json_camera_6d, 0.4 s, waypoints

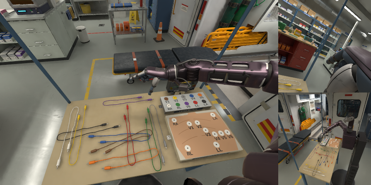R 7 -28 462, -60 58 54, -77 -61 -21, 61, tips 13 -11 103, 13 89 104, 5 36 63, -9 34 56, -18 32 50. Base. Head -7 49. Camera 1508, 0 -65 -76
{"arm": {"position": [0.007, -0.028, 0.462], "rotation": [-0.208, 0.542, -0.814, -0.769, -0.605, -0.207], "gripper": 0.061, "thumb": [0.013, -0.011, 0.103], "index": [0.013, 0.089, 0.104], "middle": [0.005, 0.036, 0.063], "ring": [-0.009, 0.034, 0.056], "little": [-0.018, 0.032, 0.050]}, "base": [0.000, 0.000, 0.000], "head": [-0.119, 0.861]}

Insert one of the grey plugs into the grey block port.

{"arm": {"position": [0.072, 0.106, 0.489], "rotation": [0.142, 0.394, -0.908, -0.970, -0.127, -0.207], "gripper": 0.061, "thumb": [0.013, -0.010, 0.103], "index": [0.013, 0.089, 0.104], "middle": [0.005, 0.036, 0.063], "ring": [-0.009, 0.034, 0.056], "little": [-0.018, 0.032, 0.050]}, "base": [0.000, 0.000, 0.000], "head": [-0.119, 0.861]}
